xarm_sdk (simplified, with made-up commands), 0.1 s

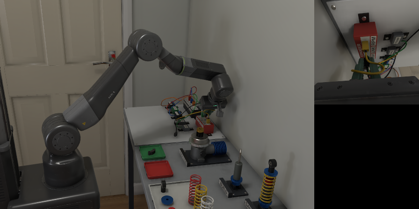R 721 158 915, 7 60 -80, -99 12 0, 13. Base. Camera 67 -1015 1503, 30 87 -39, 95 -32 2
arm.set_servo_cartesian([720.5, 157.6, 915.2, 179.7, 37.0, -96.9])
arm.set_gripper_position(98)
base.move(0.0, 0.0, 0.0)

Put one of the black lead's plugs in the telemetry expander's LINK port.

arm.set_servo_cartesian([720.0, 157.3, 905.0, 180.0, 37.3, -97.0])
arm.set_gripper_position(0)
base.move(0.0, 0.1, 0.0)
